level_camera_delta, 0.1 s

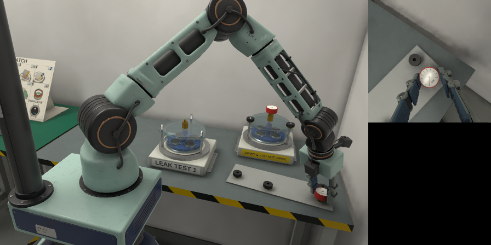R 437 546 710, 33 92 23, 56 0 -83, 42. Base. Camera 1437, 1 41 91, 100 -3 0

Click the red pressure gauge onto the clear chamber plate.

R498491502500500500490 B500500500
